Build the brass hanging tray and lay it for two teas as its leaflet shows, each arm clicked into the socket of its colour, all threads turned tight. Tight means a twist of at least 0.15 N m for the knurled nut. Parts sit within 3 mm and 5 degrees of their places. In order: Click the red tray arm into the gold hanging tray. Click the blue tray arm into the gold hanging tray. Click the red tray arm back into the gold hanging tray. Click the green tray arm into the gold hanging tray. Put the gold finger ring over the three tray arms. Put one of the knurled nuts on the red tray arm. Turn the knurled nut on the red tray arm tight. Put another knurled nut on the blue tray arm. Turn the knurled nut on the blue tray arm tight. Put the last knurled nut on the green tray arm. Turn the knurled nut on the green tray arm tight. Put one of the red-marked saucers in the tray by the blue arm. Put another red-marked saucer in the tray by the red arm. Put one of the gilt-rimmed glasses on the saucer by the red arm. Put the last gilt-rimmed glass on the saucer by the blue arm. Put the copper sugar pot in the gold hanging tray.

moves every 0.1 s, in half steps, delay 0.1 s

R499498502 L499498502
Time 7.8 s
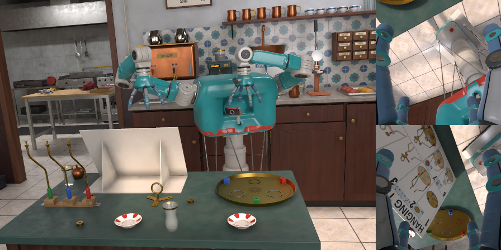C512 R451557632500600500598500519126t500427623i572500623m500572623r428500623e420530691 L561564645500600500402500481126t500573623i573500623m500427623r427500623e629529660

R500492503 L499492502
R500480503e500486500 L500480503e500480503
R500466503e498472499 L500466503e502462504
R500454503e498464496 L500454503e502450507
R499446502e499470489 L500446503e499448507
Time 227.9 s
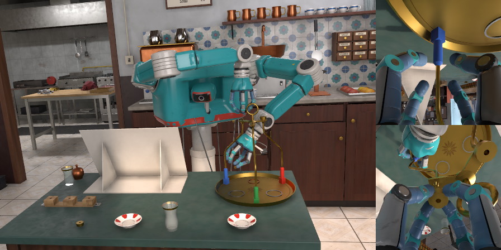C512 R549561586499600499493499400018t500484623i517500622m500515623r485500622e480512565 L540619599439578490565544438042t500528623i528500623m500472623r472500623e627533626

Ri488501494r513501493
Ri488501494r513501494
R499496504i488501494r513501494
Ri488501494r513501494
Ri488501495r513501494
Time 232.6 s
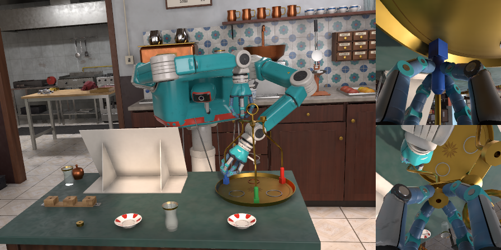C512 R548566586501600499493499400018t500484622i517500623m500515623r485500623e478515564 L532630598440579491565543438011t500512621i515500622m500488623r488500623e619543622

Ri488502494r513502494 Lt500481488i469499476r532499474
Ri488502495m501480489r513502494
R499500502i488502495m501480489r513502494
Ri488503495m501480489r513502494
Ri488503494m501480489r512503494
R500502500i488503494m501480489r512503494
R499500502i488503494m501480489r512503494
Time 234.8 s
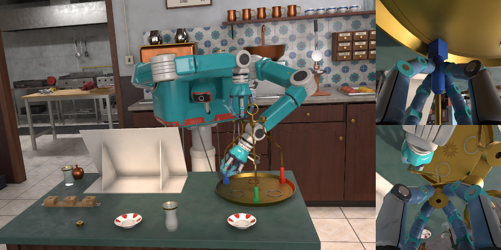C512 R548566586501600499493499400018t500484622i517500623m500515623r485500623e479515564 L532630598440579491565543438011t500512621i515500622m500488623r488500623e619543622

R503496500i488503494m501480488r512503494
R500500500i488503494m501480488r512503494
R499502502i488503494m501480488r512503494 Li468499476m501532475r532499473
R499502502i488503494r512503494 Li468499476m501532475r532499473
R500502500i488503495m501480489r512503494 Li468499476m501532475r532499473
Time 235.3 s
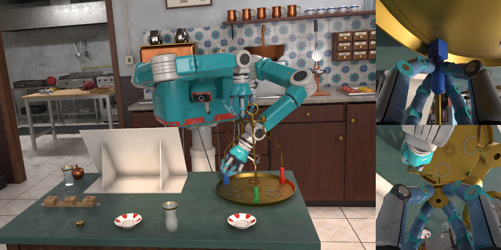C512 R548566587501600499493499400018t500484622i517500623m500515623r485500623e479515565 L532630598440579491565543438011t500512621i515500622m500488623r488500623e619543622

R500502500i488503495m501480489r512503494 Lt500482489i468499476m501532475r532499473
R499502502i488503495m501480489r512503494 Li468499476m501532475r532499473
Ri488503494m501480488r512503494 Li468499476m501532475r532499473
R497500500i488503494m501480488r512503494 Li468499476m501532475r532499473
R498500499i488503494m501480488r512503494 Li468499476m501532475r532499473
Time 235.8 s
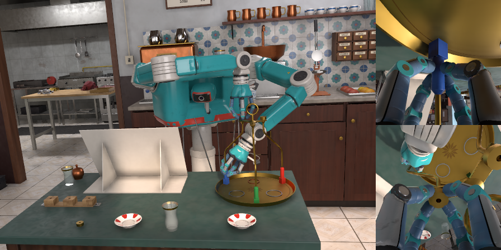C512 R548567587501600499493499400018t500484622i517500623m500515623r485500623e479516565 L532630598440579491565543438011t500512621i515500622m500488623r488500623e619543622

R498502499i488503494m501480488r512503494 Li468499476m501532475r532499473
R499504502i488503494m501480488r512503494 Li468499476m502532475r532499473
Ri488503495m501480489r512503495 Li468499476m502532475r532499473
R498504499i488503495m501480489r512503495 Li468499476m502532475r532499473
Ri488503495m501480489r512503495 Li468499476m502532475r532499473
R497502500i488503494m501480488r512503494 Li468499476m502532475r532499473
Ri488503494m501480488r512503494 Li468499476m502532475r532499473
R500502500502500501500i488503495m501480489r512503495 Li468499476m502532475r532499473
R500498500500500500500i488503495m501480489r511503495 Li468498476m502532475r532499473
Ri488503495m501480489r512503495 Li468498476m502532475r532499473
Ri488503494m501480488r512503494 Li468498476m502532475r532499473
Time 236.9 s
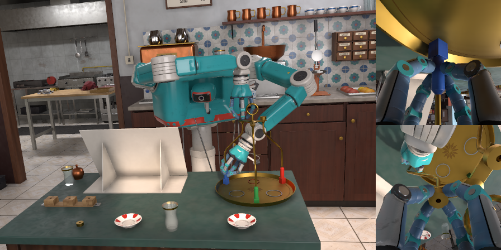C512 R549567587501600499493499400018t500484622i517500623m500515623r485500623e479516565 L532630598440579491565543437011t500513621i515500622m500488623r488500623e619543622

Ri488503494m501480488r512503494 Li468498476m502532475r532498473
Ri488503494m501480488r512503494 Li468498476m502532475r532498473
Ri488503494m501480488r512503494 Li468498476m502532475r532498473
R497498500500512500500i488503494m501480488r512503494 Li468498476m502532475r532498473
R499498502500526500500t500511494i490503495m501483490r510503495 Li468498476m502532475r532498473
R500498500500524500500t500505498i495501499m500492497r504501499 Li468498476m502532475r532498473
R500498500500512500500t500499500i501500500m500501500r499500500 Li468498476m502532475r532498473
R499500502497498497500t500498500i502500500m500502500r498500500 Lt501482489i468498476m502532475r532498473
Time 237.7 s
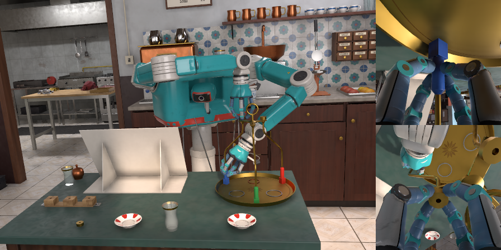C512 R549567587501600499481499402018t500484623i517500623m500516623r484500623e479515565 L532630598440579491565543438011t500513621i515500622m500488623r488500623e619543622

R499502502492488494500t500497500i503500500m500503500r497500500 Lt501482489i468498476m502532475r532498473
R499504502491482489500t500496500i504500500m500503500r496500500 Lt501482489i468498476m502532475r532498473
R499502502491478489500t500498500i502500500m500503500 Li468498476m502532475r532498473
R499500502491452495500t500498500i502500500m500504500r496500500 Li468498476m502532475r532498473
R499500502490420502500t500502500i497500500m500497500r503500500 Li468498476m502532475r532498473
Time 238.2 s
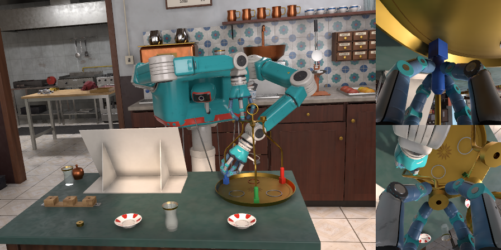C512 R549568587507600494491495401027t500479623i521500623m500519623r480500623e477515564 L532630598440579491565543438011t500513621i515500622m500488623r488500623e619543622

R502498501493434505500t500504500i495500500m500495500r505500500 Li468498476m502532475r532498473
R500498500499476502500m500495500 Lt501483490i468498476m502532475r532498473
R500498500503532497500t500501500i498500499m500498499r502500499 Lt501483490i468498476m502532475r532498473
R499498502507576495500t500504498i493500496m500492496r507500496 Lt501483490i468498476m502532475r532498473
R499498502508600494500t500507496i489500494m500488494r511500494 Li468498476m502532475r532498473
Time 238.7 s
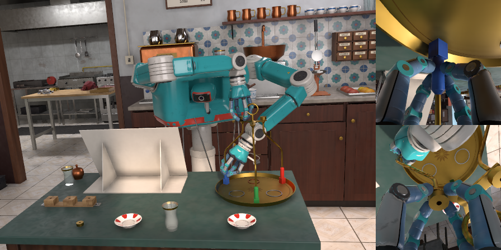C512 R549568587509599493521491403023t500482623i518500624m500518624r482500624e476516564 L532630598440579491565543438011t500513622i515500622m500488623r488500623e619543622

R500498500509604492500t500505498i491500496m500491496r510500496 Lt501483490i468498476m502532475r532498473
R502496501505572494500t500501500i497500499m500497499r504500499 Lt501483490i468498476m502532475r532498473
R499496502503526497500t500498501i502500501m500502501r498500501 Lt501483490i468498476m502532475r532498473
R499496502497470503500t500497501i503500501m500503501r496500501 Lt501483490i468498476m502532475r532498473
R500498500493424505500t500496500i504500500m500504500r495500500 Lt501483490i468498476m502532475r532498473
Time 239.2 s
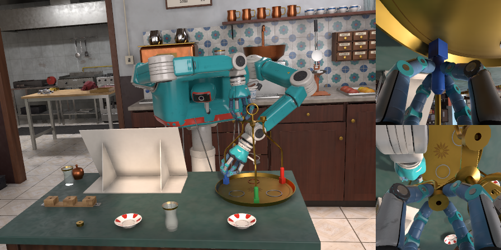C512 R549568587509599492455497411021t500482623i517500623m500517623r483500623e477515564 L532630598440579491565543437011t500513622i515500622m500488623r488500623e619543622

R502498501492400506500t500496500i504500500m500504500 Lt501483490i468498476m502532475r532498473
R499498502491396508500t500503500i498500500m500497500r503500500 Lt501483490i468498476m502532475r532498473
R499498502493428505500t500503499i496500499m500496499r505500499 Lt501483490i468498476m503532475r532498473
R500498500499474502500t500501500i499500500m500498500r501500500 Lt501483490i468498476m503532475r532498473
R500498500504530498500t500501499i498500499m500498499r502500499 Lt501483490i468498476m503532475r532498473
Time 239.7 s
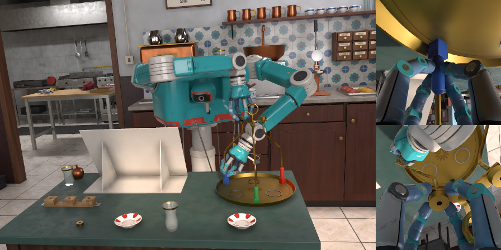C512 R549568587509599492529490405024t500481623i519500623m500518623r481500623e477516564 L532630598440579491565543437011t500513622i515500622m500488623r488500623e619543622

R500498500507576495500t500505498i493500497m500492496r507500497 Lt501483490i468498476m503532475r532498473
R499498502508600494500t500510496i487500494m500486493r514500493 Lt501483490i468498475m503532475r532498473
R499498502508604494500t500511495i485500493m500484492r516500492 Lt501483490i468498475m503532475r532498473
R499498502505572494500t500507497i490500495m500488495r512500494 Lt501483490i468498475m503532475r532498473
R499496502503526497500t500500499i498500498m500498498r503500498 Lt501483490i468498475m503532475r532498473
